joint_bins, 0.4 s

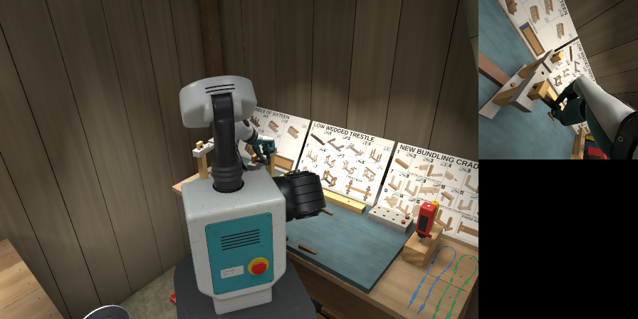R joints 52 -9 65 -49 -100 31, 592 -270 259, -23 -26 -94, 68 -73 3, 0, tips 15 37 124, 16 58 125, 7 45 63, -10 43 56, -22 41 51. Torso joints 422. Base. Camera -654 102 960, 87 -18 -47, -23 -97 -7

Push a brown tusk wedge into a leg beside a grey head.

132 126 119 128 130 133 0 128 128 128 128 128 128 128 128 128 128 128 128 128 128 128 128 128 128 128
